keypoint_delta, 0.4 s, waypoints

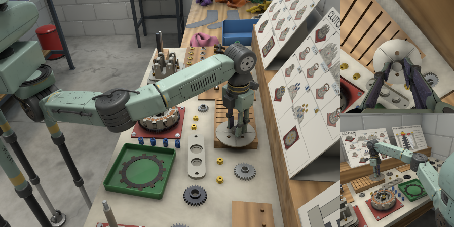R 158 627 718, 0 100 0, 59 0 -81, 33. Base. Camera 691, -6 61 79, 100 9 0

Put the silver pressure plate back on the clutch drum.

R500499500519500473480500526 B500500500
